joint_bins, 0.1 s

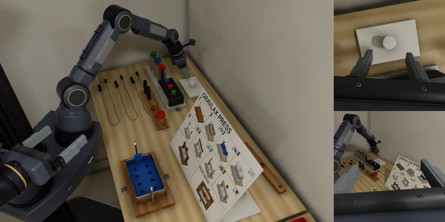R joints -16 -6 -33 102 62 94 66, 357 -174 497, 14 99 -7, 97 -13 19, 110. L joints 51 33 -16 74 20 40 -52, 372 697 105, 34 15 -93, 42 -91 1, 58. Torso joints 579. Base. Camera 774 -526 993, -30 68 -67, 93 36 -5

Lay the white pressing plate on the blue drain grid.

128 128 128 128 128 128 128 255 129 134 129 124 129 126 127 135 128 128 128 128
